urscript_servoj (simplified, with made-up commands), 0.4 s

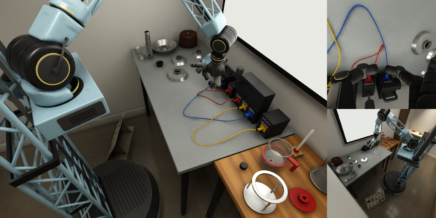R joints -20 56 -41 107 -106 -51 31, 709 -40 937, 9 27 -96, 13 95 28, 15, tips 0 -20 158, 30 125 157, 0 18 160, -30 125 157. Torso joints 645. Base. Camera 119 -599 1562, 33 61 -72, 84 -54 -6
servoj([-0.3539, 0.9718, -0.7115, 1.8718, -1.8500, -0.8982, 0.5466])
rq_move(230)
set_thumb([0.000, -0.020, 0.158])
set_index([0.030, 0.125, 0.157])
set_middle([0.000, 0.018, 0.160])
set_ring([-0.030, 0.125, 0.157])
set_torso([0.645])
set_base([0.000, 0.000, 0.0000])

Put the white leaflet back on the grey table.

rq_move(56)
set_thumb([0.000, -0.080, 0.179])
set_index([0.030, 0.096, 0.176])
set_middle([0.000, 0.078, 0.180])
set_ring([-0.030, 0.095, 0.176])
